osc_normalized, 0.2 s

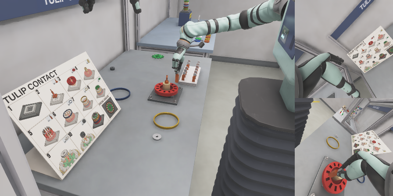R 416 -294 135, 0 0 -100, 39 92 0, 0, tips 13 31 105, 14 48 106, 5 38 53. L 466 276 500, 0 0 -100, -99 -14 0, 81, tips 13 10 103, 18 -89 104, 3 -89 105. Base. Camera 266 685 563, 25 -82 -51, -95 -30 1

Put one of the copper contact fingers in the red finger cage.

[0.008, 0.070, -0.068, -0.008, 0.000, 0.420, 1.00, 0.000, 0.000, 0.000, 0.000, 0.000, 0.000, 0.000, 0.000, 0.000, 0.000, 0.000, 0.000, 0.000, 0.000, 0.000, -1.00, 0.000, 0.000, 0.000, 0.000, 0.000, 0.000, 0.000, 0.000, 0.000, 0.000, 0.000, 0.000]
